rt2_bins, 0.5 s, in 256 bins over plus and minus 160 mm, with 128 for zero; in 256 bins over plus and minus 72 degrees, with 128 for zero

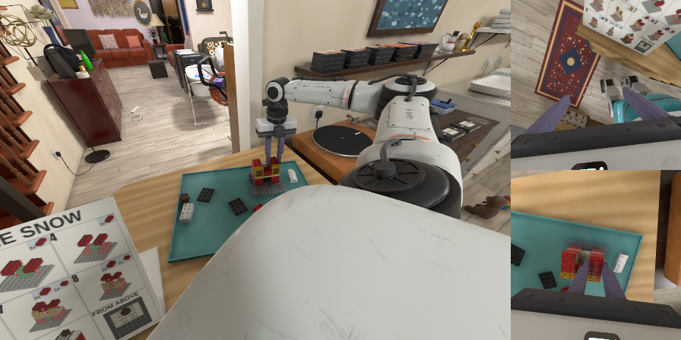R 334 -600 101, 0 1 -100, -74 -67 0, 30. L 269 258 383, 0 0 -100, 0 -100 0, 128. Base. Head -60 40. Camera 112 -74 532, 38 -66 -65, -87 -50 0

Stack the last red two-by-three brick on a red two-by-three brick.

0 128 128 124 128 128 128 165 128 128 128 128 128 128 0 128 128 128 128 128
